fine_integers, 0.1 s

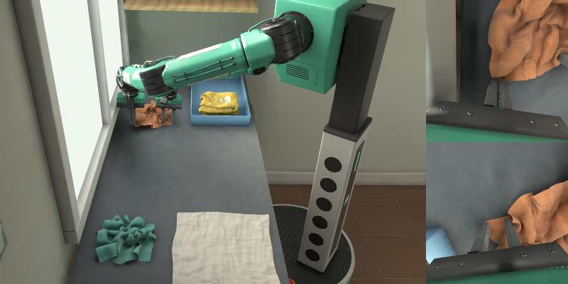R 607 145 795, 5 3 -100, 81 58 6, 28. L 689 281 830, -1 1 -100, -82 -58 0, 2. Base. Camera -443 1420 1782, 45 -70 -55, -83 -56 3
60711,14548,79460,14277,27606,849,2844,68878,28125,83004,-27810,14408,171,213,0,0,0

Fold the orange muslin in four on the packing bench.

60405,14208,79135,14279,27610,827,3344,68895,28100,83004,-27813,14412,178,377,-5,-4,-3
